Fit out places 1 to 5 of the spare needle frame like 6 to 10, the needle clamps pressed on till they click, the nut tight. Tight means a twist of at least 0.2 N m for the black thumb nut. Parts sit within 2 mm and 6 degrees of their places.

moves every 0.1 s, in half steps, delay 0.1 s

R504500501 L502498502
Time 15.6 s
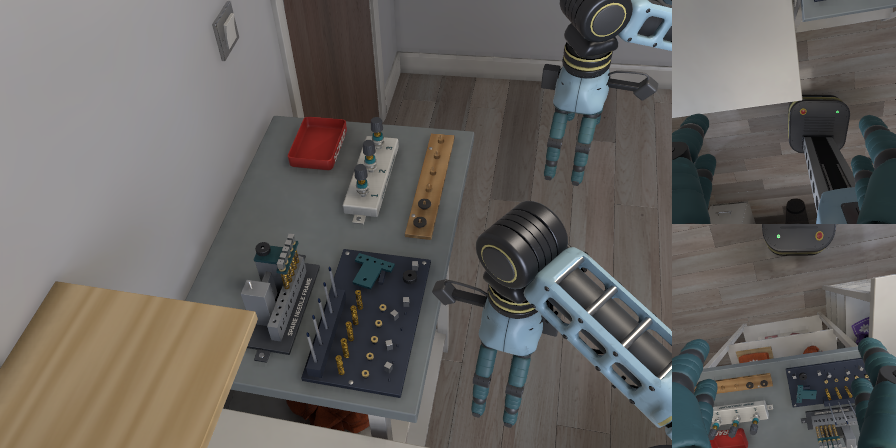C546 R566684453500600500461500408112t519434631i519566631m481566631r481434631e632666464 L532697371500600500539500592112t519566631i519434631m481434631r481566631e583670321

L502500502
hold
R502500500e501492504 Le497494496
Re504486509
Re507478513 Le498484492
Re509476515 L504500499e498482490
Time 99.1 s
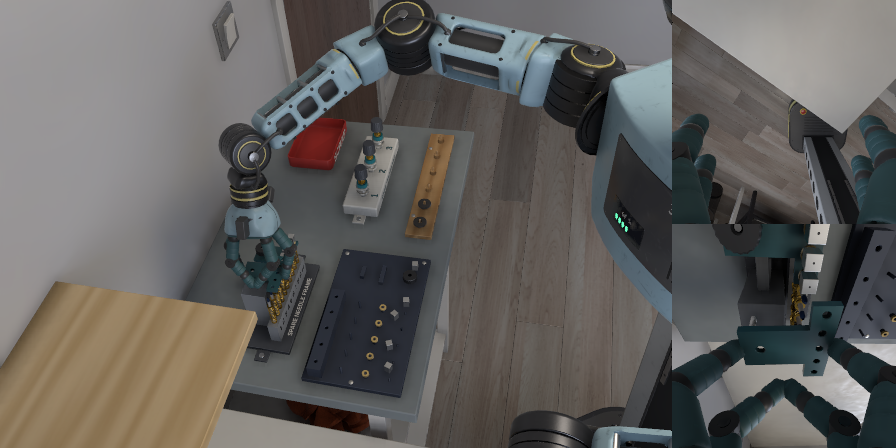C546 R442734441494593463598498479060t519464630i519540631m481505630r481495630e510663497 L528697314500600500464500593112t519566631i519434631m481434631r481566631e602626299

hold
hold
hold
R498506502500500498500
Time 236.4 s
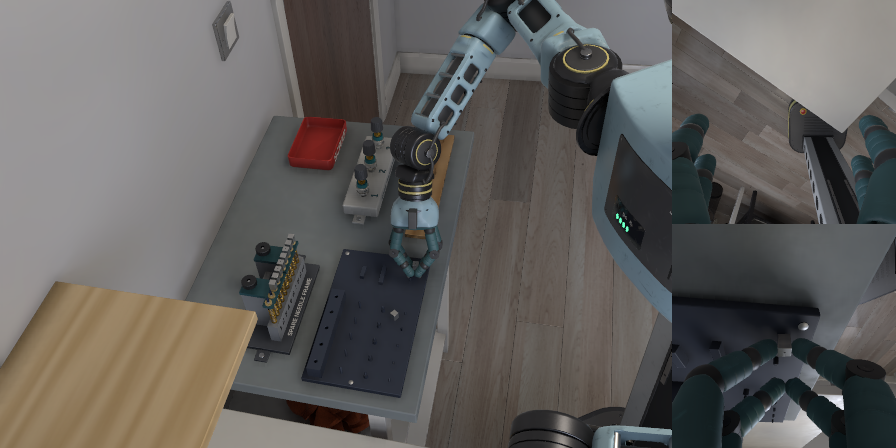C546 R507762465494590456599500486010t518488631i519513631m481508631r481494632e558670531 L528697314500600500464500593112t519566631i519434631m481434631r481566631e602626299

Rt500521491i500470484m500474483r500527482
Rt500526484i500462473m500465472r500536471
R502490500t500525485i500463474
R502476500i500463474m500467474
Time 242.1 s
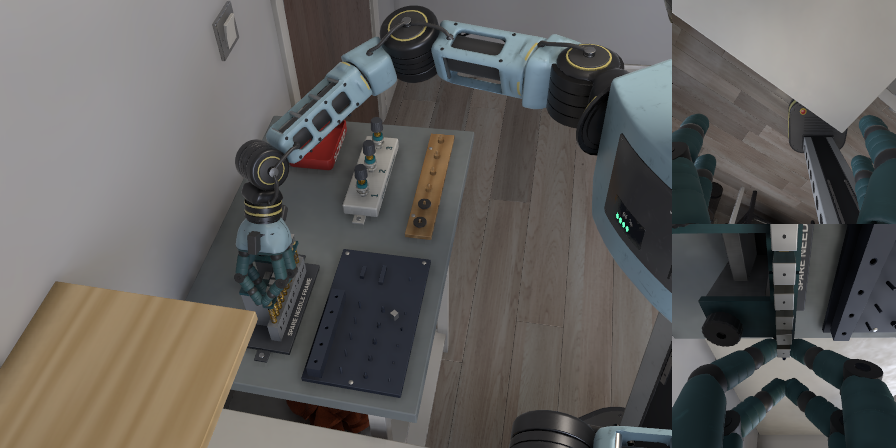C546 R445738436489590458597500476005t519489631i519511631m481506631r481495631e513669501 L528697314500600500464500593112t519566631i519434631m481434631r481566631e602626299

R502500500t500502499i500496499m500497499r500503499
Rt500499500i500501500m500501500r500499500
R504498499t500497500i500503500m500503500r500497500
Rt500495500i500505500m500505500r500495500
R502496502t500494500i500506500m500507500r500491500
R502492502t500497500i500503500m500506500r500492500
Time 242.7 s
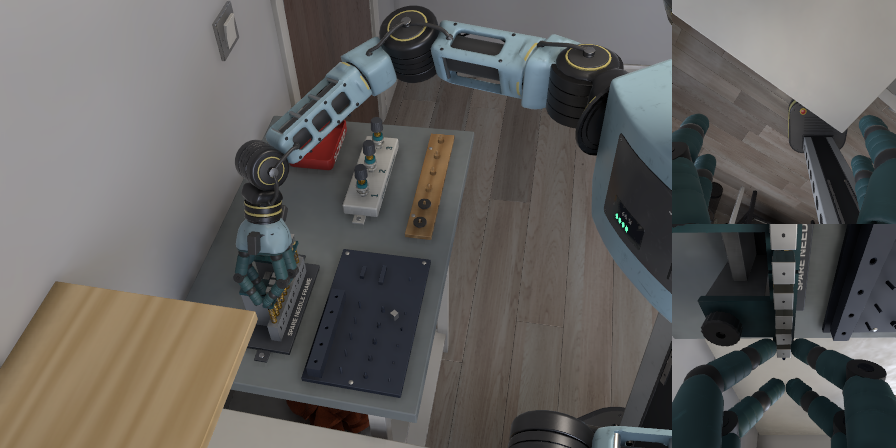C546 R445738436489590458597500476012t519486631i519514631m481510631r481492631e513668501 L528697314500600500464500593112t519566631i519434631m481434631r481566631e602626299

R502474502r500494500
R508456500500498500500t500501500m500502500
R533446500500486500500
R563452500500472500500
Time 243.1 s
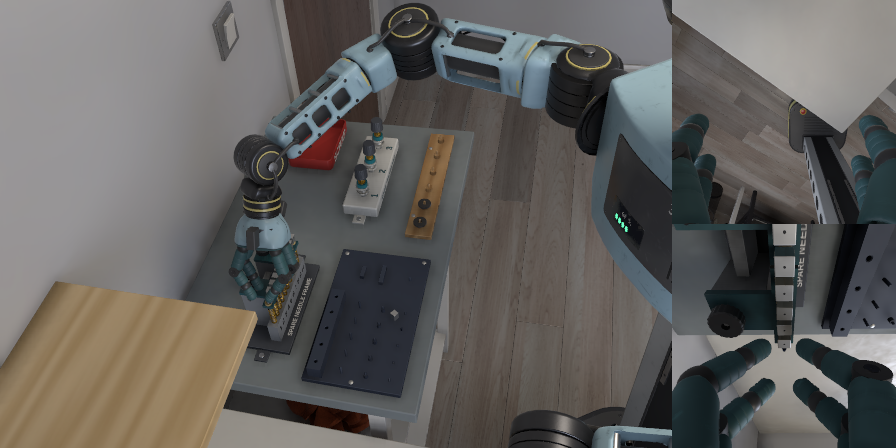C546 R445735436489590458597500476018t519483631i519517631m481515631r481484631e513667502 L528697314500600500464500593112t519566631i519434631m481434631r481566631e602626299

R596476501500454500500
R619506503500442500500
R627538503500436498500
R625560504500434498500e521512524
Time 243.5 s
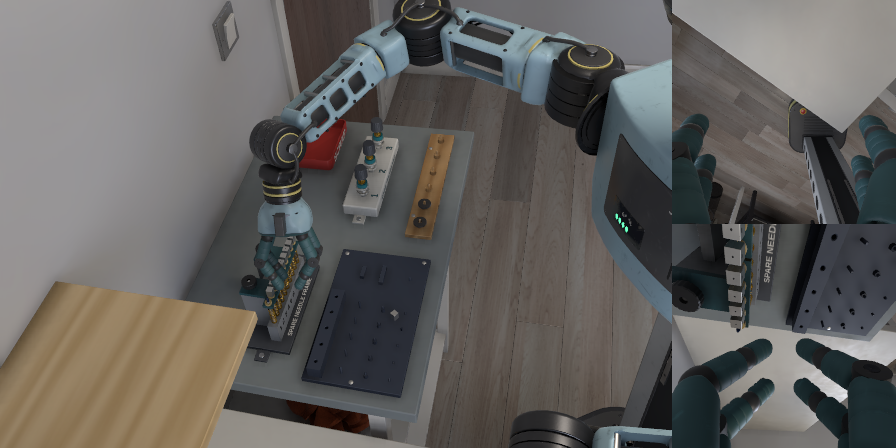C546 R460730436499590456600501500017t519484631i519517631m481516631r481484631e519666509 L528697314500600500464500593112t519566631i519434631m481434631r481566631e602626299

R621572505500432498500e515512515
R621576505500432498500
R620576507500434498500
R613574506500438498500
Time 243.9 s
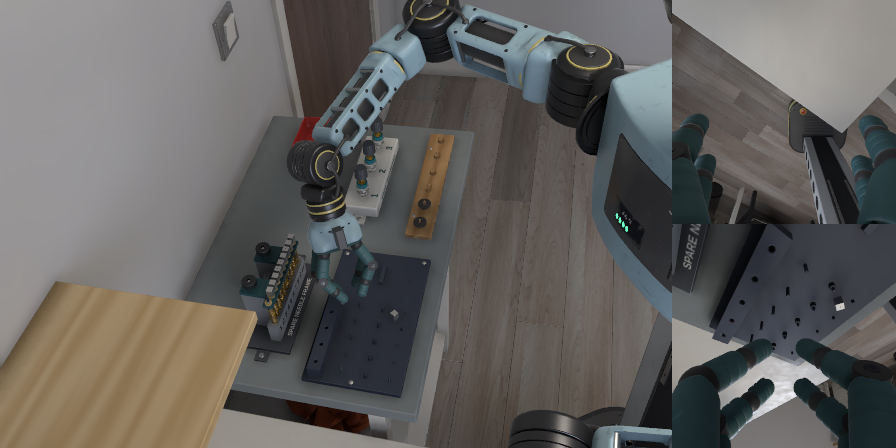C546 R482741437517590460592501540017t519484631i519517631m481516631r481484631e523669513 L528697314500600500464500593112t519566631i519434631m481434631r481566631e602626299

R585570506500452498500
R554562504500470500500
R525540501500486500500
R510518500
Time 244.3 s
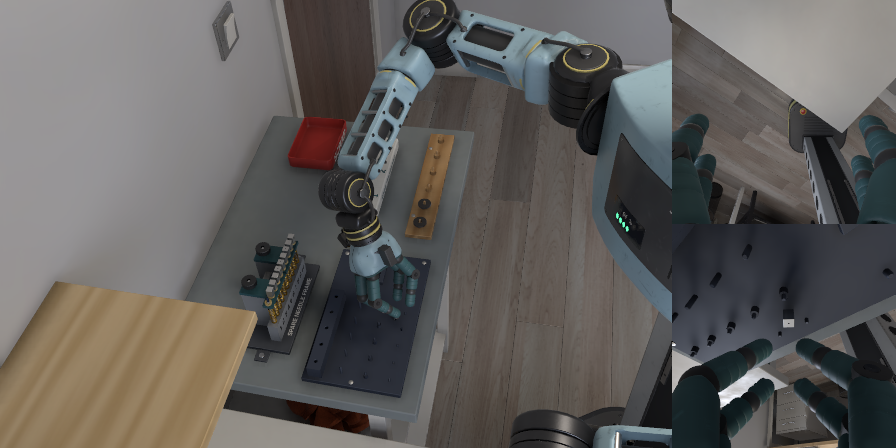C546 R498754438529590467575500566017t519484631i519517631m481516631r481484631e523672513 L528697314500600500464500593112t519566631i519434631m481434631r481566631e602626299

R504504501
hold
hold
R502510500
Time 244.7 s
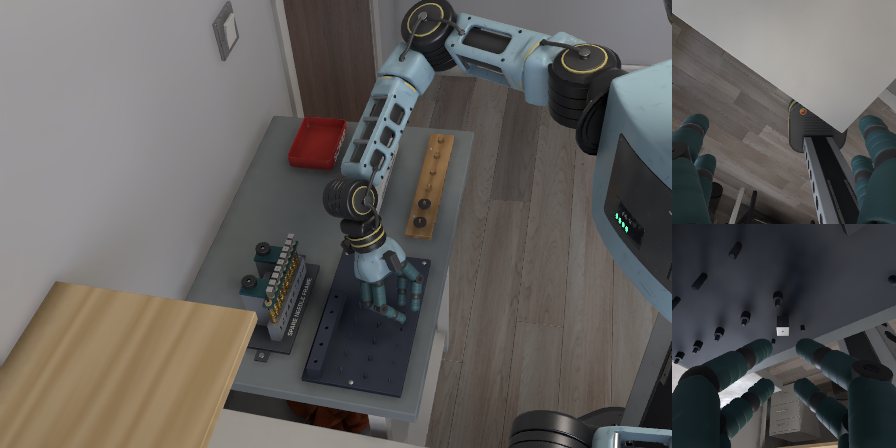C546 R499757439530590468573500568017t519484631i519517631m481516631r481484631e522673512 L528697314500600500464500593112t519566631i519434631m481434631r481566631e602626299

R500522502
R500526502
R502524500
R502514500
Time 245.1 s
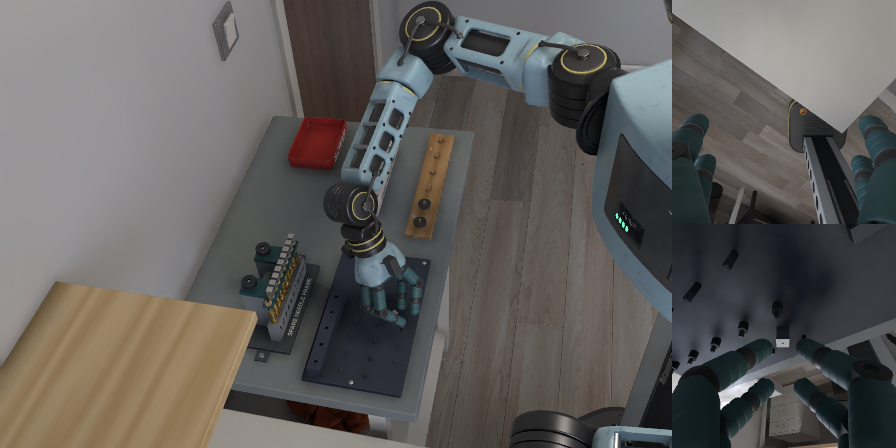C546 R499761439530590468573500568017t519484631i519517631m481516631r481484631e522674511 L528697314500600500464500593112t519566631i519434631m481434631r481566631e602626299

hold
R502500500i500499500
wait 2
Ri500498500
Rt500506500i500499500m500495500r500505500
hold
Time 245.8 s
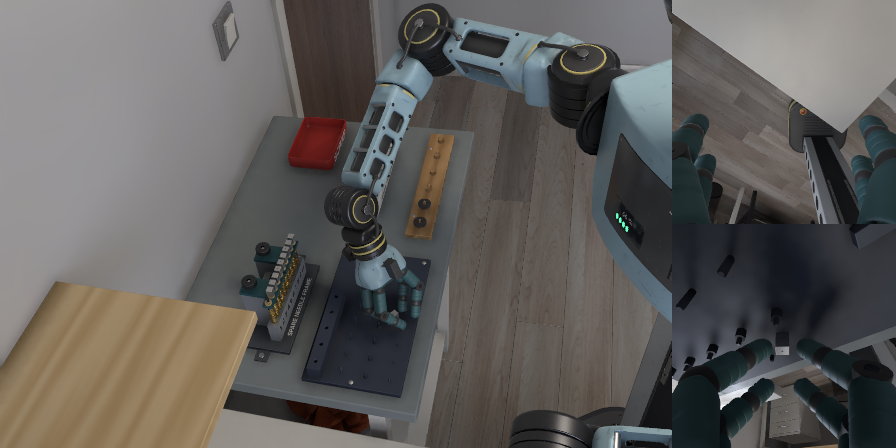C546 R499762439530590468574500568018t519484631i519517631m481516631r481484631e521674511 L528697314500600500464500593112t519566631i519434631m481434631r481566631e602626299

Rt500506500r500505500
Rt500506500m500495500r500505500
Rt500506500m500495500r500505500
Rt500505500r500505500
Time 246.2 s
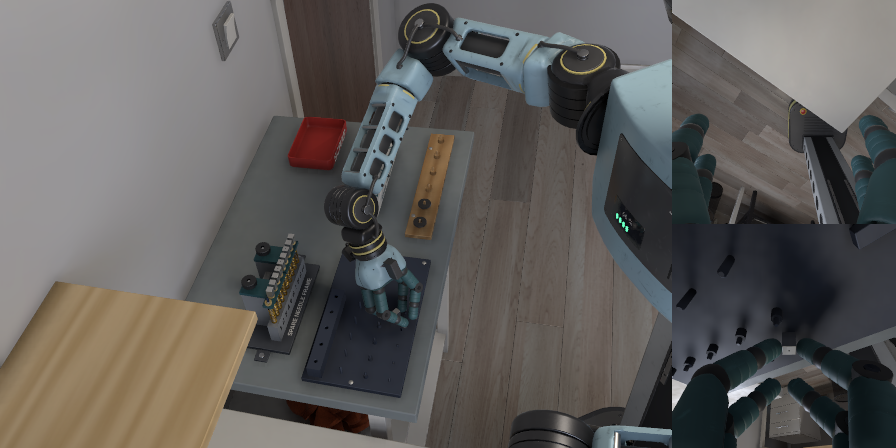C546 R499762439530590468574500568010t519492632i519518632m481510631r481490631e521674511 L528697314500600500464500593112t519566631i519434631m481434631r481566631e602626299

Rt500501499m500495500r500505500
Rt500506497i500489497m500493497r500508497
Rt500515491i500474488m500479487r500521487
Rt500523485i500462477m500468476r500532475
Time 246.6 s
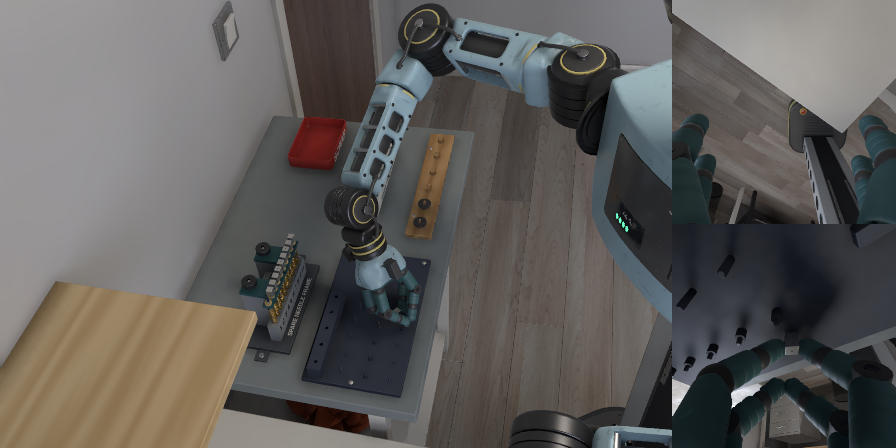C546 R499762439530590468574500568007t519495631i519518632m481506631r481494631e521674511 L528697314500600500464500593112t519566631i519434631m481434631r481566631e602626299

R502496500t500523484i500459473m500466473r500534472
R500484500t500522486m500467474r500533473
R498468498500502500500t500521487r500533474
R479452496500512500500
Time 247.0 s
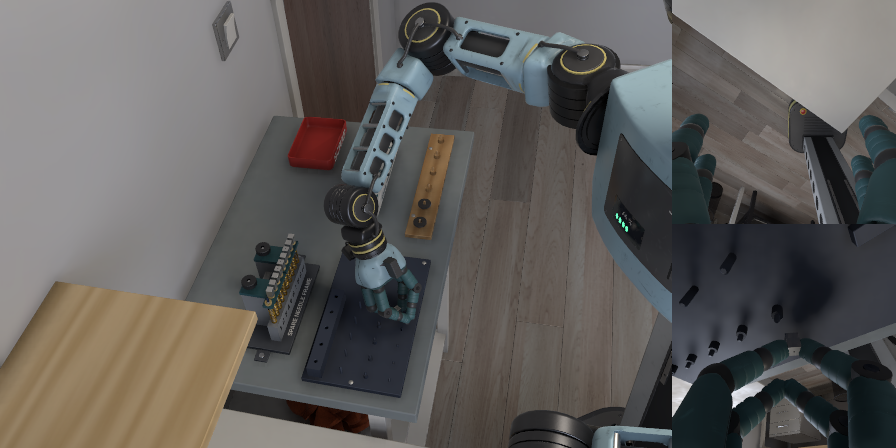C546 R499760439530590468574500568004t519497629i519517631m481505630r481496630e521674511 L528697314500600500464500593112t519566631i519434631m481434631r481566631e602626299

R456444494500526500500
R424438488500542500500e493482495
R402438487500554500500e485482487
R389438483500560500500e480480482
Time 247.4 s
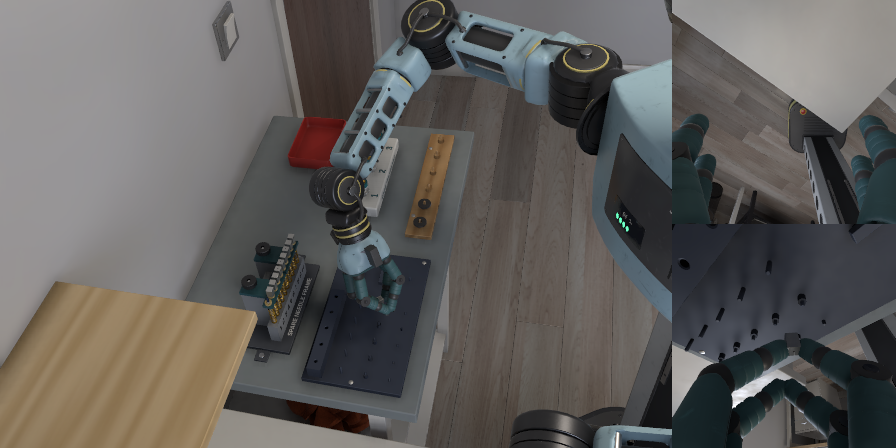C546 R489750437523590463585500553004t519497629i519517631m481505630r481496630e522672512 L528697314500600500464500593112t519566631i519434631m481434631r481566631e602626299

R385438484500562500500
R385436484500562500500
R385438486500562502500
R385448488500562502500
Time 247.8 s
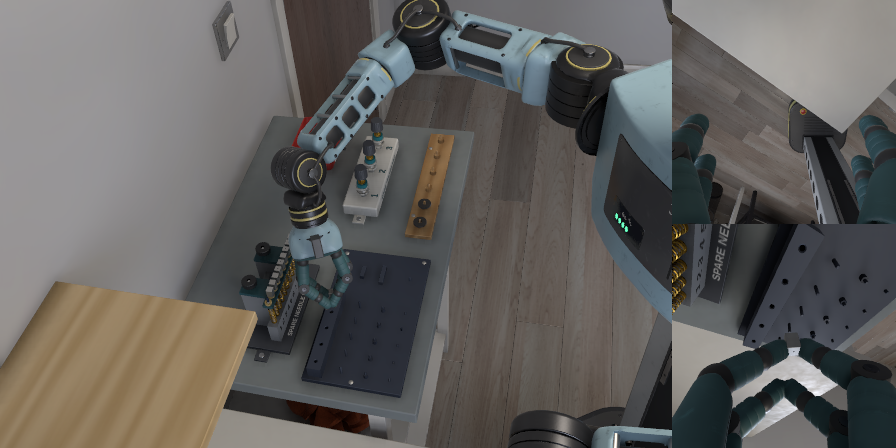C546 R468739434508590457598499518004t519497629i519517631m481505630r481496630e518668508 L528697314500600500464500593112t519566631i519434631m481434631r481566631e602626299

R390464491500560502500
R405482494500550502500
R424494499500538502500t500520488i500459472
R455500501500522502500
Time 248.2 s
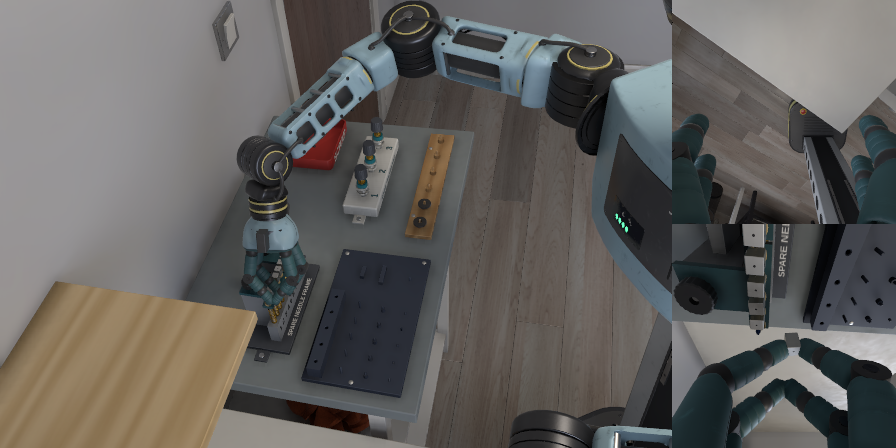C546 R448733432493590457599499483004t519497629i519517631m481505630r481496630e513667502 L528697314500600500464500593112t519566631i519434631m481434631r481566631e602626299

hold
R498500500500504502500
hold
hold
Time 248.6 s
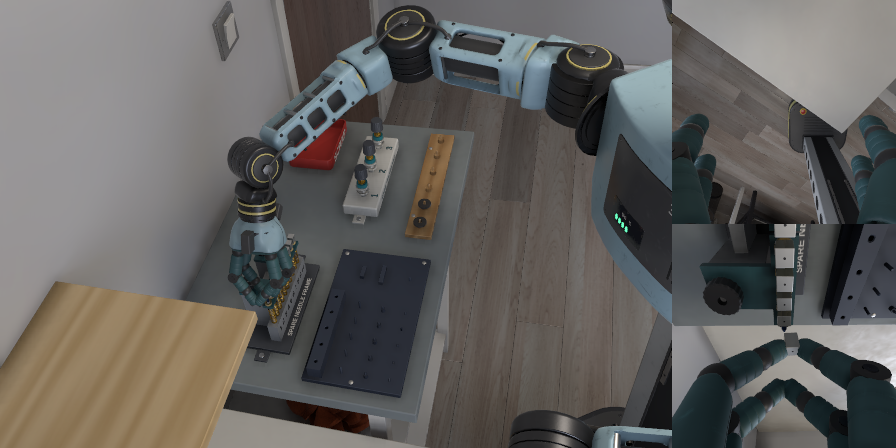C546 R444734433490590457597500476004t519496630i519516631m481505630r481496630e511667499 L528697314500600500464500593112t519566631i519434631m481434631r481566631e602626299

R496506501
R492514502
R494518501
R498518500
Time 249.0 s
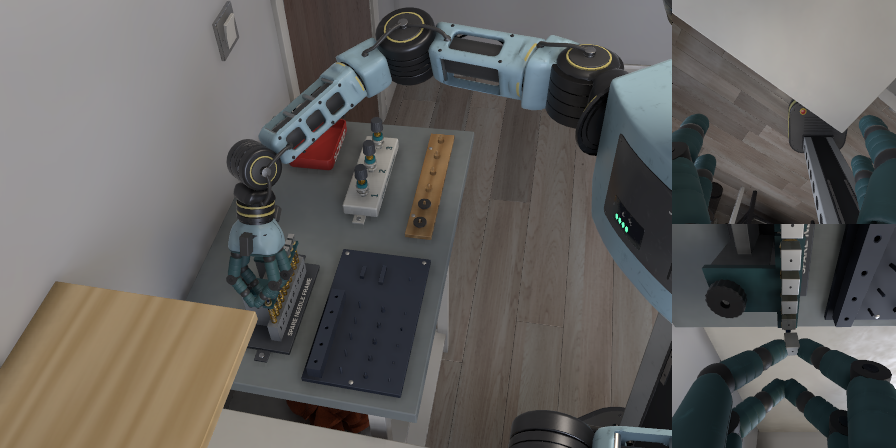C546 R443735433490590457597500476004t519496630i519516631m481505630r481496630e511667498 L528697314500600500464500593112t519566631i519434631m481434631r481566631e602626299

R502516500
R502516502
R502516502
R502516502
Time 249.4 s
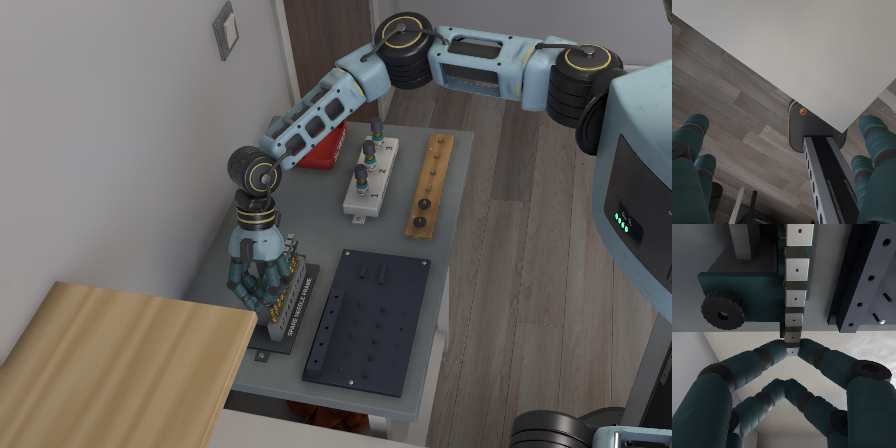C546 R443738433490590457597500476004t518496630i519516631m481505630r481496630e510669497 L528697314500600500464500593112t519566631i519434631m481434631r481566631e602626299

R502514500
hold
hold
R502510502
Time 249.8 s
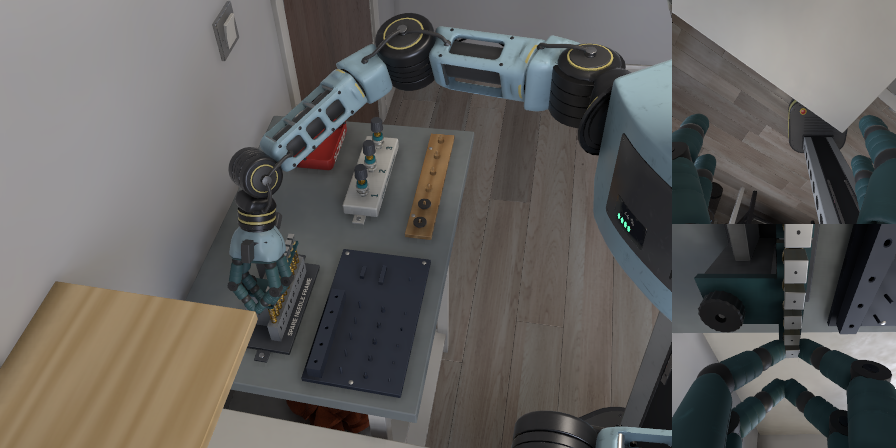C546 R443739432489590458597500476003t518496630i519516631m481505630r481496630e510669497 L529697314500600500464500593112t519566631i519434631m481434631r481566631e602626299

R502500502
R502490502
R500482502
R500474502
